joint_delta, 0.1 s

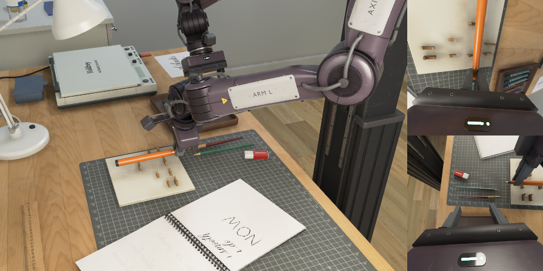R joints -36 27 14 101 -80 -27 152, 184 -240 864, -7 52 -85, 99 14 0, 66. L joints 5 0 -46 68 -30 -49 74, 314 -130 799, 0 -41 -91, 1 -91 41, 10. Torso joints 921. Base. Camera 562 778 1432, -28 -80 -53, -95 33 0

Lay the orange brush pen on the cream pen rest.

L503498502483505514495490 B500500500
